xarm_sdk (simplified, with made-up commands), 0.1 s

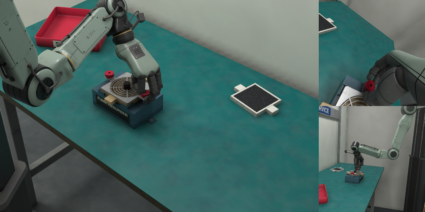R 435 -252 100, 0 1 -100, -60 -80 -1, 30, tips 20 31 148, 30 80 150, 8 81 150, -14 48 80. Base. Camera -693 -530 992, 76 16 -63, 21 -98 1
arm.set_servo_cartesian([435.3, -252.1, 100.3, -179.7, 0.1, -37.0])
arm.set_gripper_position(224)
arm.move_thumb(19.7, 31.1, 148.3)
arm.move_index(30.4, 80.4, 150.0)
arm.move_middle(7.8, 80.7, 149.7)
arm.move_ring(-13.5, 48.2, 79.7)
base.move(0.0, 0.0, 0.0)

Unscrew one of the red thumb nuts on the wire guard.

arm.set_servo_cartesian([435.5, -251.9, 100.1, -179.7, 0.1, -31.6])
arm.set_gripper_position(165)
arm.move_thumb(19.6, 34.7, 148.3)
arm.move_index(30.4, 75.4, 149.9)
arm.move_middle(7.8, 76.4, 149.6)
arm.move_ring(-13.5, 48.4, 79.4)
base.move(0.3, 0.0, 0.0)
